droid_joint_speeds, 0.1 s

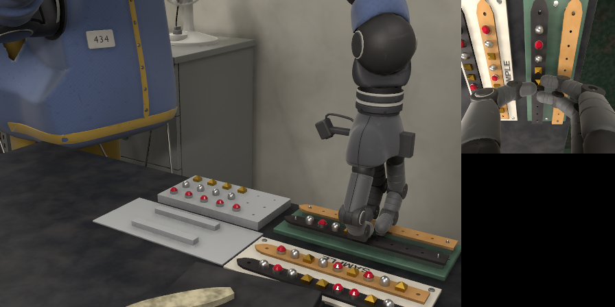R joints 114 17 -127 73 -68 30 46, 945 -147 30, 0 0 -100, -15 99 0, 2, tips 0 -14 159, 15 13 161, -15 8 159. Torso joints 443. Base. Camera 1312 -801 396, -66 68 -32, 72 70 0

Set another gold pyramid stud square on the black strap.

[-0.02, 0.00, 0.00, -0.01, 0.01, -0.01, 0.00, 1.00, 0.000, 0.000, 0.000, 0.000, 0.000, 0.000, 0.000, 0.000, 0.000, 0.000, 0.000, 0.000, 0.00]
